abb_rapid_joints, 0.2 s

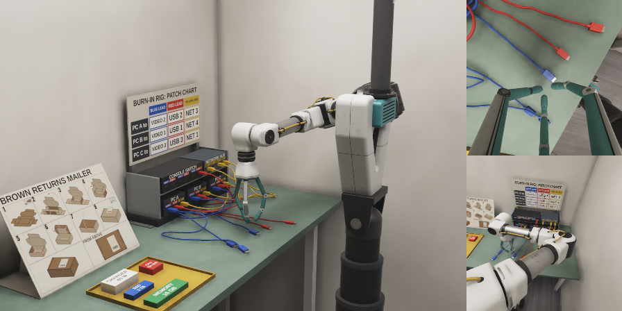R joints 71 45 -90 125 74 -86 -90, 440 -114 63, -6 2 -100, -99 16 6, 20, tips 0 -11 200, 21 12 199, -13 7 200. Torso joints 417. Base. Camera -510 1583 781, 50 -83 -25, -86 -51 0
MoveAbsJ [71.3,44.9,-90.0,125.4,74.1,-86.3,-89.9], vmax, fine, tool0;
g_MoveTo 20.3;
Set_thumb [0.0,-10.9,199.7];
Set_index [20.9,11.9,199.4];
Set_middle [-12.7,7.3,200.0];
Set_torso [417.0];
Set_base [0.0,0.0,0.0];

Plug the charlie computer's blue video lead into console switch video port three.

MoveAbsJ [70.9,45.8,-90.2,124.8,73.7,-85.6,-91.2], vmax, fine, tool0;
Set_thumb [0.0,-11.0,199.7];
Set_index [21.0,11.9,199.4];
Set_middle [-12.1,7.0,200.6];
Set_base [0.0,-0.1,0.0];
